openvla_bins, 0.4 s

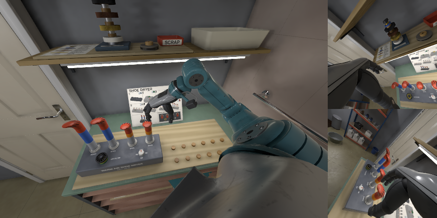R -18 42 451, 0 76 65, -98 -12 13, 75, tips 15 2 124, 22 92 126, 4 92 126. L -192 -199 154, 0 77 64, 67 48 -57, 96, tips 15 12 123, 21 -106 124, 4 -106 125. Base. Camera 677, 0 -77 -64

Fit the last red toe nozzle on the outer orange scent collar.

130 130 126 128 131 130 200 128 128 128 128 128 128 128 128 128 128 128 128 128 128 128 255 128 128 128 128 128 128 128 128 128 128 128 128
